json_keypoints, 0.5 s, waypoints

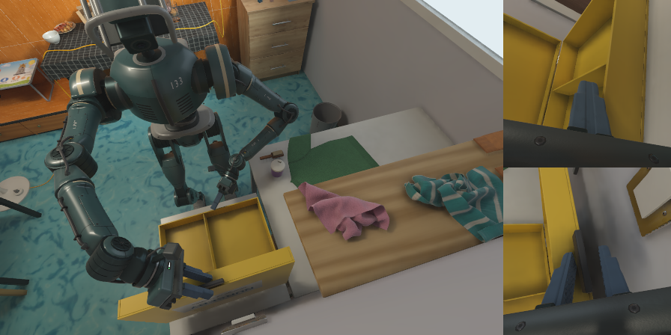R 703 39 1156, 37 64 -67, 87 0 49, 28. L 397 61 853, 70 -66 -25, -33 0 -94, 0. Base. Camera 760 145 1730, -49 11 -86, 27 96 -3
{"right": {"points": [658.2, -38.7, 1236.2, 682.2, 38.6, 1144.4, 723.9, 38.5, 1167.6]}, "left": {"points": [312.7, 141.1, 882.8, 393.8, 61.4, 843.2, 400.5, 61.4, 862.0]}, "base": [0.0, 0.0, 0.000]}

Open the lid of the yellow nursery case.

{"right": {"points": [656.8, -39.7, 1237.5, 680.5, 36.7, 1144.9, 722.5, 36.7, 1168.2]}, "left": {"points": [313.2, 140.9, 882.7, 394.3, 61.2, 842.9, 401.0, 61.1, 861.7]}}
